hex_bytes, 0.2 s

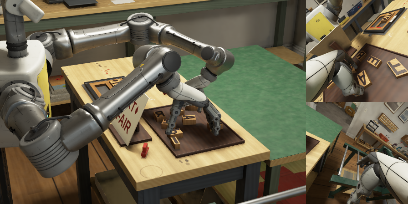R 99 661 1205, 0 100 0, 100 0 9, 104, tips 9 -10 133, 25 112 135, 7 113 135, -11 113 131. L 133 865 1727, 0 100 0, 100 0 6, 38, tips 13 -14 134, 17 -89 136, 7 -47 80, -11 -44 71. Base. Camera 928, 0 44 90, 100 0 0

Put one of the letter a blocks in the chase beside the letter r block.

8008008008008008000008008008008008008008008008008008008007FC7FF8AF8008008009F0800800800800800800800800800800800800800800800
